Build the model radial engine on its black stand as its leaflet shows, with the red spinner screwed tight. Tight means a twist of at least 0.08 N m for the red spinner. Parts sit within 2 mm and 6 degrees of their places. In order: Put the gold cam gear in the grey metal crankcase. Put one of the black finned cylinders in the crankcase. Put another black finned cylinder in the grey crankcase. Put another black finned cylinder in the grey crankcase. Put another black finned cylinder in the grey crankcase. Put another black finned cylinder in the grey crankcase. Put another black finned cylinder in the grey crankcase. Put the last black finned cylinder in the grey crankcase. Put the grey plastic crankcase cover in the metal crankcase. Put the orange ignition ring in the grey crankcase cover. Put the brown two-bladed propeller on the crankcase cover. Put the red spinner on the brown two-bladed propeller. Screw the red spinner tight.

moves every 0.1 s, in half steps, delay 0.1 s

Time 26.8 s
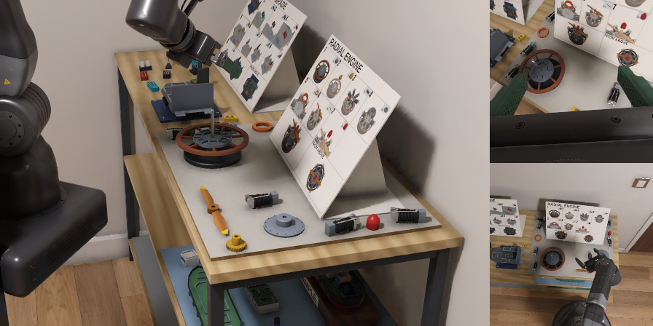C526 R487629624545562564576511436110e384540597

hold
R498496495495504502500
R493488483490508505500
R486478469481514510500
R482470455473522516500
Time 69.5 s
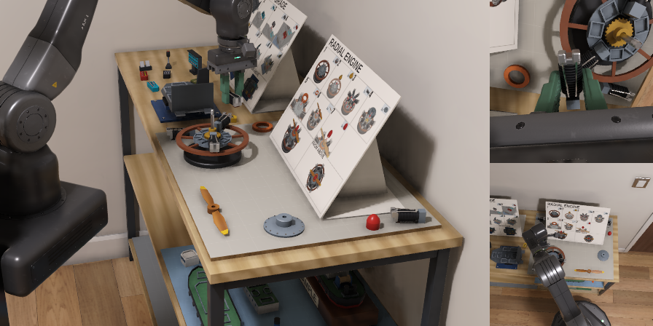C526 R495677692500600499421500438025e436563648

R503504480500436500500
R505506480501436498500
R506506479501436498500
R504506478500436500500
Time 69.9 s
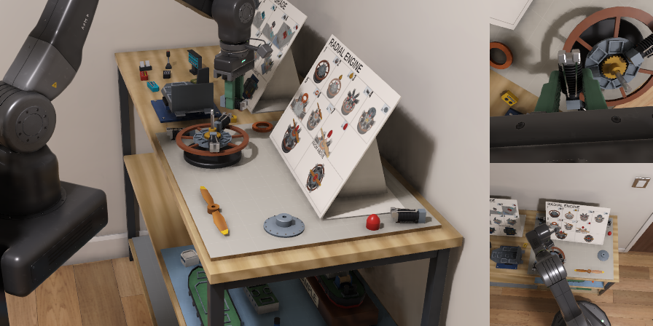C526 R496679688501600500460500408025e436562646

R503506480500436500500
R503508480498438499500
R503510480498440499500
R504518482500450500500
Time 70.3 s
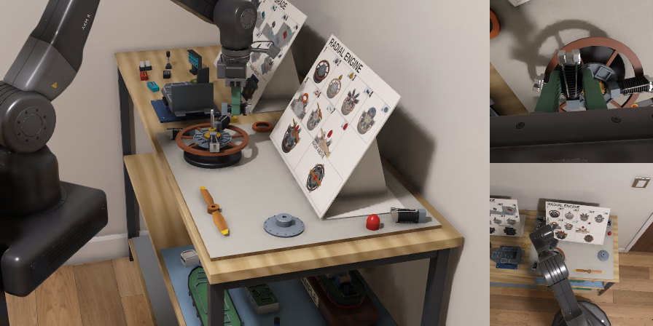C526 R498681683501600499508499400025e438562645

R502526488501464498500
R500532494501478498500
R499530496500490500500
R499518497
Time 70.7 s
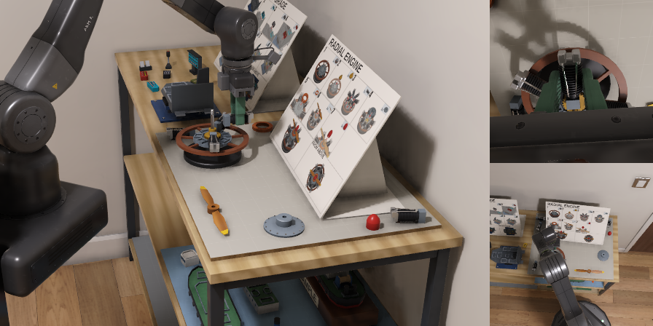C526 R498686681501600500531499405025e440564646

hold
R496498499
hold
hold
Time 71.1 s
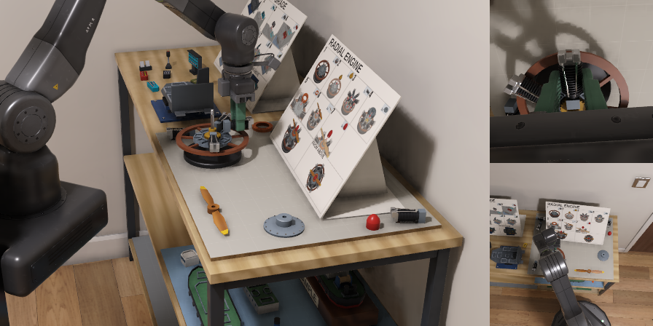C526 R498689681501600500532499405025e441565647

R497504501
R497510503
R497512501503502499500
R498510499
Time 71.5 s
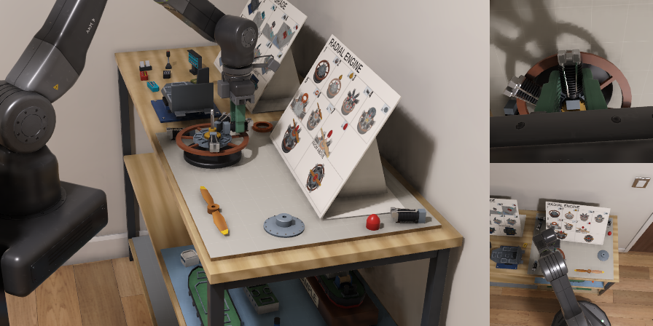C526 R498691682501600500532500405025e441566648

R496506499500500500500
hold
hold
hold
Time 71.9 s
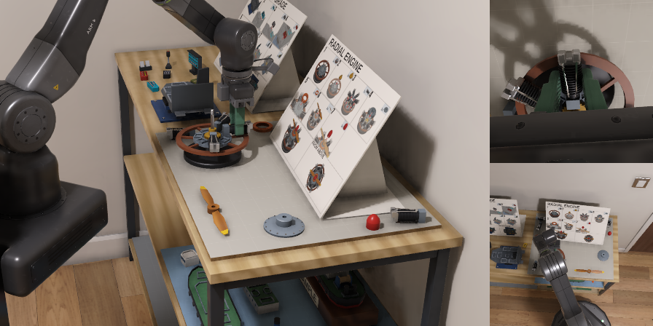C526 R498692682501600500531500405025e442567648

R501496498501500498513
hold
R500498500500500500500
hold
R498498499
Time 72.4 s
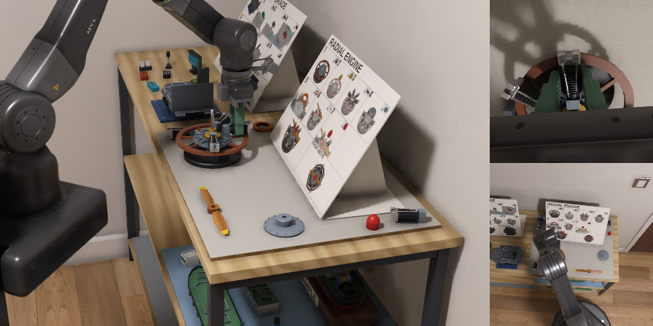C526 R498692682501600500532500405028e442567648

hold
R498494499
R498482499
R493466502501500498500
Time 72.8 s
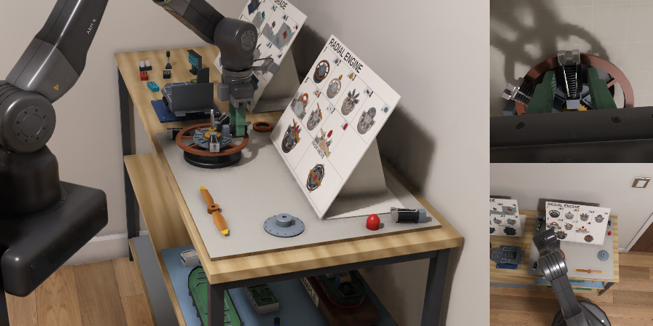C526 R498691682501600500531500405038e441566648

R481456510503502492500
R467458520504504489500
R447476534507506481500
R431494545508508473500
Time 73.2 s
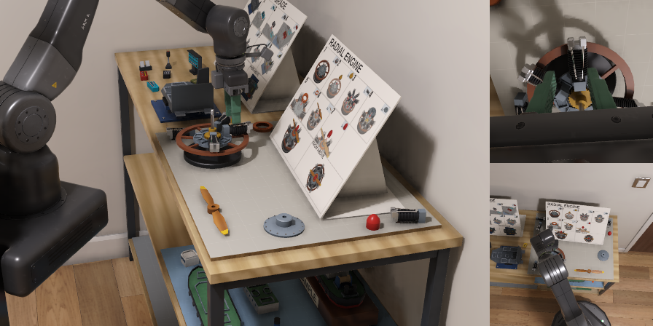C526 R495683684506600502530500405038e435561645

R419504549507510469500
R413508547508512467500
R413510541510512467500
R417512536509510469500
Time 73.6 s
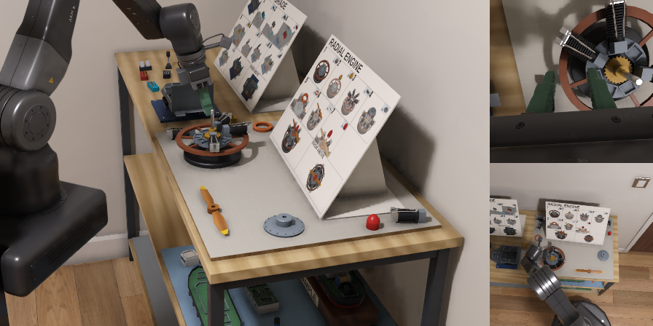C526 R478684695529596506523499403038e420557649

R430520528507508475500
R448532520507506481500
R471536511504504489500
R489532502
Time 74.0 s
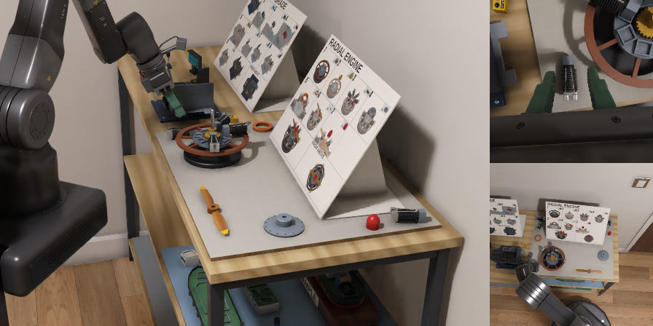C526 R462689701548588508517500401038e412559656

R498520499
R501508496
hold
hold
